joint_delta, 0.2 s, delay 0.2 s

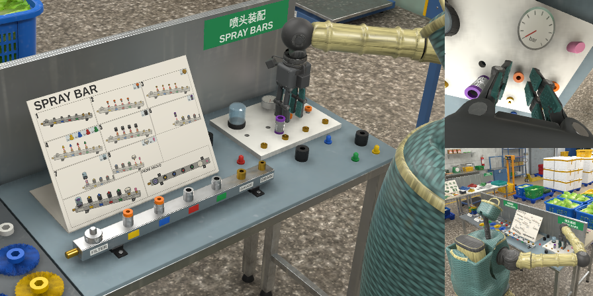R joints 94 62 89 105 -87 -92 51, 722 -364 42, 1 0 -100, -14 -99 0, 38. Torso joints 504. Base. Camera -344 1092 1050, 56 -63 -54, -72 -69 4

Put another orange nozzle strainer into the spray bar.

R499500499499500501500476 B500500500
